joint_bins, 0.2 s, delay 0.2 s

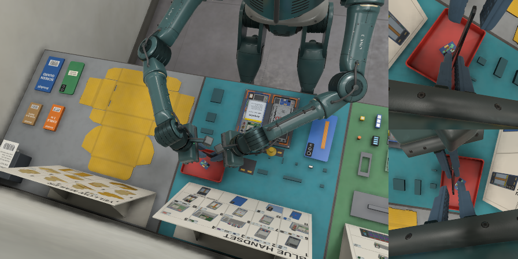R joints 76 26 -64 62 -96 97 -75, 578 -163 140, -8 25 -97, 95 30 0, 16. L joints 63 4 -72 61 79 -48 -28, 569 -137 60, 20 -68 -71, -96 -29 0, 7. Torso joints 377. Base. Camera 831 98 1178, -28 -27 -92, -24 95 -20

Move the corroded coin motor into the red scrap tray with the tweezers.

128 128 128 128 128 128 128 0 128 128 128 128 128 128 128 51 128 128 128 128
